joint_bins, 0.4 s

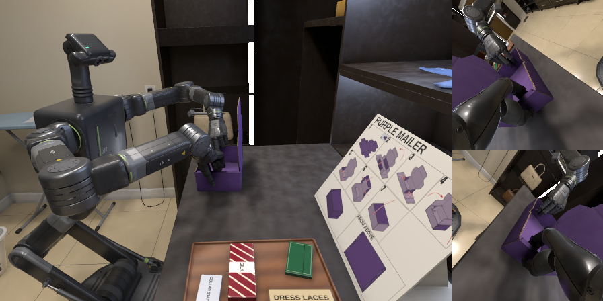R joints 99 48 -89 100 113 -56 -50, 496 -109 39, 21 6 -98, -5 100 5, 4, tips 15 40 123, 23 58 124, 5 58 124, -10 44 56, -22 42 51. L joints 102 50 -92 106 108 -53 -40, 481 114 38, 21 -2 -98, -4 100 -3, 4, tips 15 -38 124, 23 -57 124, 7 -57 124, -10 -43 56, -22 -42 51. Torso joints 229. Base. Camera 665 -903 484, -14 91 -39, 99 13 -4

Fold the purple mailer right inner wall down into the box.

124 128 127 128 126 131 127 0 128 128 128 128 128 128 128 128 128 128 128 128 128 128 128 125 128 127 128 126 131 127 0 128 128 128 128 128 128 128 128 128 128 128 128 128 128 128 128 128 128 128
